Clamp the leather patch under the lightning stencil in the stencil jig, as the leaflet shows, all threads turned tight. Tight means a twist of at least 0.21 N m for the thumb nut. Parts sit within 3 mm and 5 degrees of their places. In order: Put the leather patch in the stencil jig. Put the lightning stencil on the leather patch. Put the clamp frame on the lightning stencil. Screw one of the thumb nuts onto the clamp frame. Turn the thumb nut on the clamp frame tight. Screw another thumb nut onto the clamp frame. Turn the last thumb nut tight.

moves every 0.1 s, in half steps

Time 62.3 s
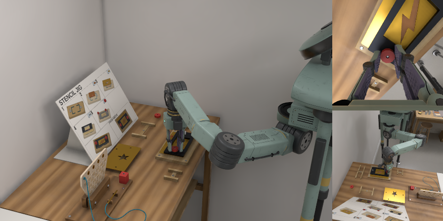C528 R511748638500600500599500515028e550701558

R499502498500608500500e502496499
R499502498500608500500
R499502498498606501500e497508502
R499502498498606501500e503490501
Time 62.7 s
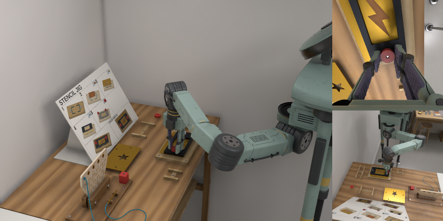C528 R511748638500600500579500438028e549703558

R499502498500604500500e504486500
R497502499500608500500
R497502499500608500500e499506498
R497502499500604500500e503492498
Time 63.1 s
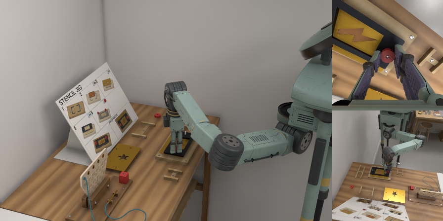C528 R511748638500600500511500401028e550702558

R497502499501606502500
R497502499501606502500
R497502499500604500500
R497502499500586500500
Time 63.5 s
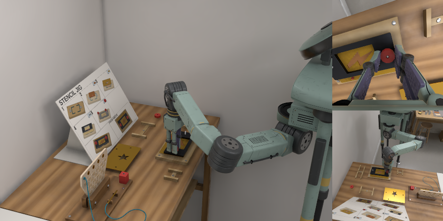C528 R511748638500600500435500424028e549705558

R497502499500562500510
R497502499500512500509
R498500501500460500500
R500500500501424502500
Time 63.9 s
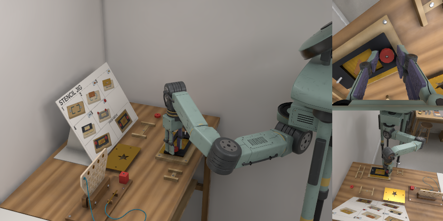C528 R510748638500600500427500431037e548706558

R500500500501404502500
R500500500500394500500
R501500502500394500500
R500500500500394500500
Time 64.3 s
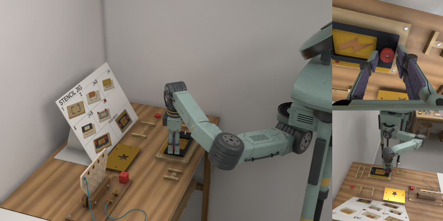C528 R511748638500600500496500400037e550701558

R500498500502396499500e512464500
R500500500500396500500
R502500499500392500500
R502500499500394500500
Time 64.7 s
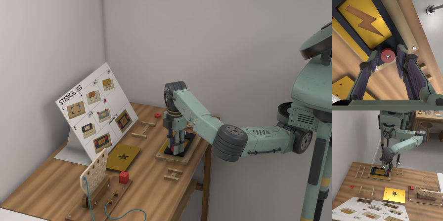C528 R511748638500600500568500427037e552693558

R500498500500394500500
R500500500500394500500e504490500
R500500500501396502500e501502497
R500500500500398500500e502498499
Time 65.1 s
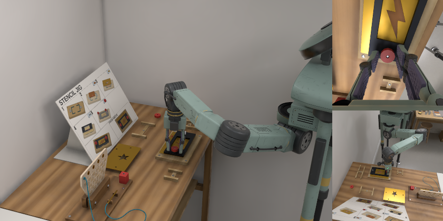C528 R511748638500600500600500498037e554690558

R500498500500394500500e498504501
R500500500500396500500
R500500500500394500500e497506499
R500500500500394500500e497504499
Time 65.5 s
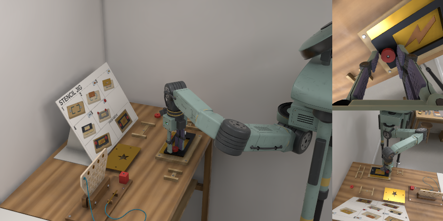C528 R511748638500600500570500571037e554690558

R500502500500396500500e501494502
R500500500500396500500e500502500
R500498500500392500500
R500500500500396500500e497506499
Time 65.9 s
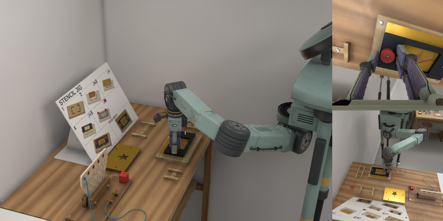C528 R511748638500600500498500600037e554689559

R500500500500396500500e497506499
R500502500500396500500e503494501
R500500500500398500500e498504501
R500498500500412500500
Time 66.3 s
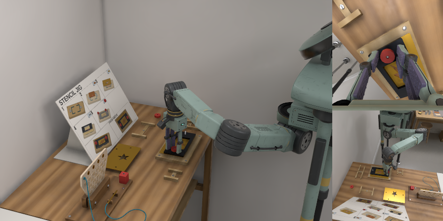C528 R511748638500600500427500568037e554690558

R500500500500432500485
R500500500500456500500
R500500500500478500500
hold
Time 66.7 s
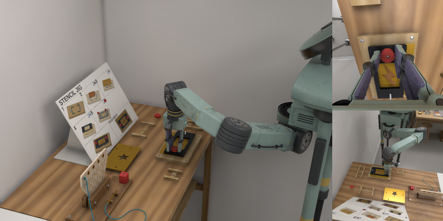C528 R511748638500600500407500538029e555687559

hold
R499500498500528500500
R499500498500558500492e491526496
R498500501500580500500
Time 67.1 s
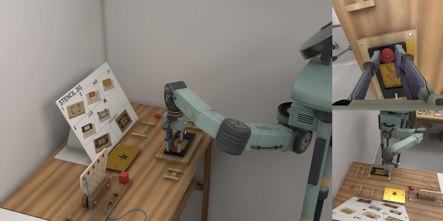C528 R511748638500600500417500556028e554689558

R498500501500598500500
R498500501500604500500
R499500498500604500500
R499500498500606500500
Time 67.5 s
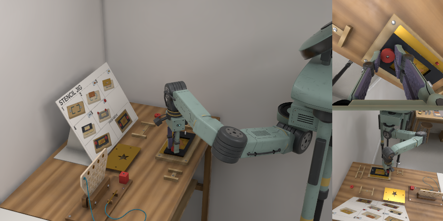C528 R511748638500600500479500598028e552696558

R499500498500608500500
R500500500500604500500
R500500500500606500500
R499500498500606500500e500502500
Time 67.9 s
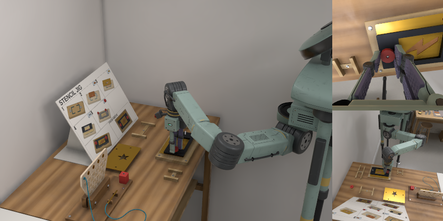C528 R511748638500600500556500583028e550702558

R499500498500608500500
R499500498500608500500
R499500498500606500500e503492498
R499500498500606500500
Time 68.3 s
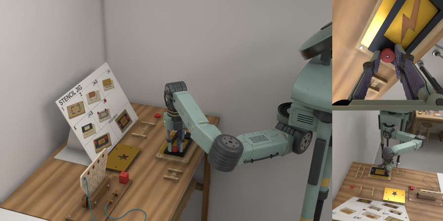C528 R511748638500600500599500516028e550702558

R499500498500606500500
R499500498500606500500e500500500
R499500498500604500500e504484500
R499502498500604500500
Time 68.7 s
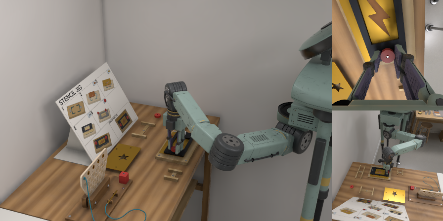C528 R511748638500600500579500439028e550702558

R499502498500604500500e498506501
R499502498500606500500e503490501
R499502498500606500500
R499502498500606500500e498504501
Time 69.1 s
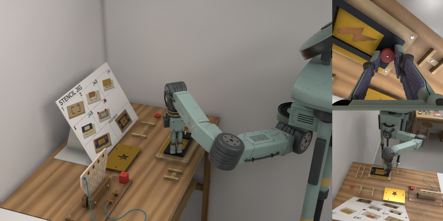C528 R511748638500600500512500401028e550702558

R499502498500608500500e503490501
R499502498500606500500
R497502499500602500500
R497502499500588500500
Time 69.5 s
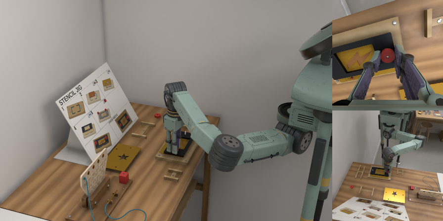C528 R511748638500600500436500423028e549704558

R497502499500562500510
R497502499500510500509
R499500498500460500500
R500500500500422500500e508474498
